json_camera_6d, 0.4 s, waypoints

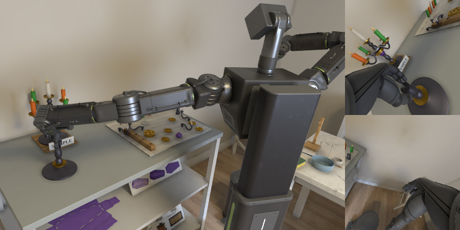R 525 -242 1499, -9 91 41, -24 -42 87, 81, tips 13 -10 103, 18 89 104, 3 90 105, -11 90 102, -24 88 86. L -468 126 1078, -8 91 42, 29 42 -86, 28, tips 14 -19 104, 21 -61 106, 5 -60 106, -8 -34 49, -18 -35 43. Base. Camera 1543, 9 -91 -42
{"right": {"position": [0.525, -0.242, 1.499], "rotation": [-0.967, 0.025, -0.254, -0.241, -0.423, 0.874], "gripper": 0.081, "thumb": [0.013, -0.010, 0.103], "index": [0.018, 0.089, 0.104], "middle": [0.003, 0.090, 0.105], "ring": [-0.011, 0.090, 0.102], "little": [-0.024, 0.088, 0.086]}, "left": {"position": [-0.468, 0.126, 1.078], "rotation": [0.954, -0.050, 0.295, 0.288, 0.421, -0.860], "gripper": 0.028, "thumb": [0.014, -0.019, 0.104], "index": [0.021, -0.061, 0.106], "middle": [0.005, -0.060, 0.106], "ring": [-0.008, -0.034, 0.049], "little": [-0.018, -0.035, 0.043]}, "base": [0.000, 0.000, 0.000]}

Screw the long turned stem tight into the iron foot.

{"right": {"position": [0.524, -0.243, 1.499], "rotation": [-0.967, 0.025, -0.255, -0.241, -0.423, 0.874], "gripper": 0.081, "thumb": [0.013, -0.010, 0.103], "index": [0.018, 0.089, 0.104], "middle": [0.003, 0.090, 0.105], "ring": [-0.011, 0.090, 0.102], "little": [-0.024, 0.088, 0.086]}, "left": {"position": [-0.469, 0.126, 1.078], "rotation": [0.817, -0.180, 0.548, 0.572, 0.376, -0.729], "gripper": 0.029, "thumb": [0.013, -0.019, 0.104], "index": [0.020, -0.060, 0.105], "middle": [0.005, -0.060, 0.106], "ring": [-0.008, -0.033, 0.054], "little": [-0.018, -0.033, 0.047]}, "base": [0.000, 0.000, 0.000]}
